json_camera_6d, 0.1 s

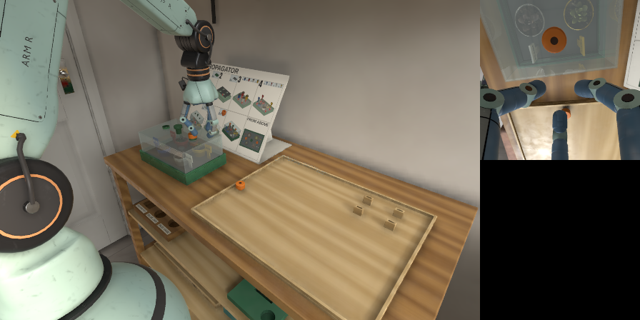R -104 -86 809, 3 86 50, 98 -12 15, 37, tips 0 -26 146, 23 13 146, -23 13 147. Base. Camera 474, -3 -87 -49
{"arm": {"position": [-0.104, -0.086, 0.809], "rotation": [-0.193, -0.490, 0.850, 0.981, -0.121, 0.153], "gripper": 0.037, "thumb": [0.000, -0.026, 0.146], "index": [0.023, 0.013, 0.146], "middle": [-0.023, 0.013, 0.147]}, "base": [0.000, 0.000, 0.000]}

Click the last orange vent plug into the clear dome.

{"arm": {"position": [-0.068, -0.070, 0.781], "rotation": [-0.235, -0.479, 0.846, 0.972, -0.137, 0.193], "gripper": 0.037, "thumb": [0.000, -0.026, 0.146], "index": [0.023, 0.013, 0.146], "middle": [-0.023, 0.013, 0.147]}, "base": [0.000, 0.000, 0.000]}
